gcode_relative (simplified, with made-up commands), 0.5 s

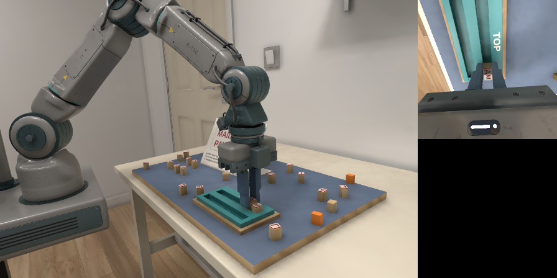R 412 -396 56, 1 1 -100, 100 6 1, 16. Base. Camera 109 -812 299, 46 86 -22, 87 -48 -7

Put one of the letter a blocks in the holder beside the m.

G91 G1 X0.4 Y-0.9 Z-4.9 A0.0 B0.0 C0.0 S30.8
